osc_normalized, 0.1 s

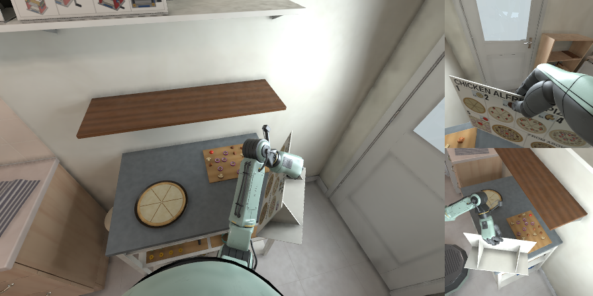R 523 -406 312, 42 -28 -86, -56 -83 0, 0, tips 19 42 149, 27 60 150, 6 61 148, -16 58 145. Base. Head -15 47. Camera 108 -21 951, 66 -18 -73, -26 -97 0

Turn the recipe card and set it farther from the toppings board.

[0.008, -0.003, -0.008, -0.001, -0.002, -0.031, 1.00, 0.000, 0.000, 0.000, 0.000, 0.000, 0.000, 0.000, 0.000, 0.000, 0.000, 0.000, 0.000, 0.000, 0.000, 0.000, 0.000, 0.000]
